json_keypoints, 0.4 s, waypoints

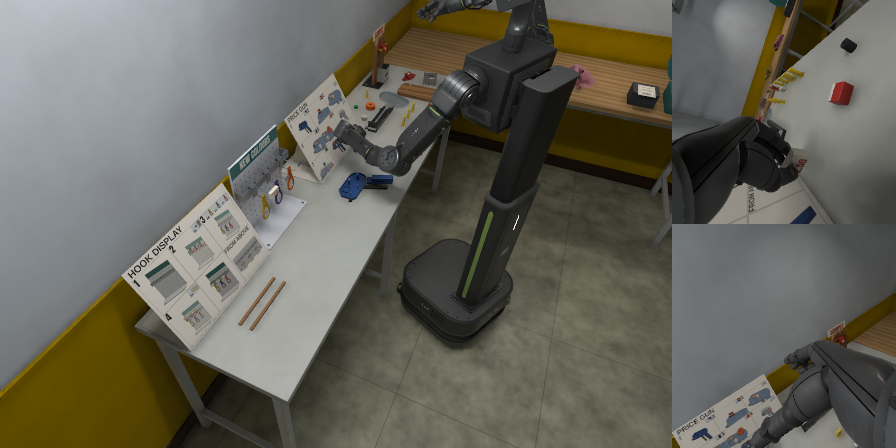R 432 -8 554, 28 79 -54, 93 -37 -7, 81, tips 13 -10 103, 18 89 104, 3 90 105, -11 90 102, -24 88 86. L 512 240 67, 43 -17 -89, -2 98 -20, 7, tips 13 -30 104, 20 -50 105, 6 -50 105, -8 -36 47, -18 -35 43. Base. Camera -675 1319 1154, 55 -45 -70, -63 -77 0
{"right": {"points": [398.6, -103.2, 618.7, 385.2, 10.8, 557.4, 478.2, -26.6, 549.8], "thumb": [12.5, -10.4, 103.3], "index": [17.8, 89.0, 104.3], "middle": [3.3, 89.6, 105.3], "ring": [-10.6, 89.9, 102.2], "little": [-23.7, 87.8, 85.8]}, "left": {"points": [460.6, 260.1, 173.0, 512.1, 252.8, 64.1, 512.5, 226.5, 69.3], "thumb": [13.0, -30.4, 104.1], "index": [19.9, -49.8, 105.3], "middle": [5.6, -49.8, 105.1], "ring": [-8.1, -35.7, 47.1], "little": [-18.2, -34.7, 42.9]}, "base": [0.0, 0.0, 0.000]}

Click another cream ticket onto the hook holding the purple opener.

{"right": {"points": [398.6, -103.2, 618.7, 385.1, 10.8, 557.4, 478.1, -26.7, 549.8]}, "left": {"points": [441.4, 285.8, 192.6, 494.4, 283.4, 84.5, 496.8, 263.9, 87.9], "thumb": [14.0, -38.8, 101.1], "index": [18.9, -45.5, 104.1], "middle": [5.2, -44.7, 103.1], "ring": [-8.2, -35.2, 47.5], "little": [-17.9, -34.7, 42.9]}, "base": [0.0, -0.1, 0.000]}
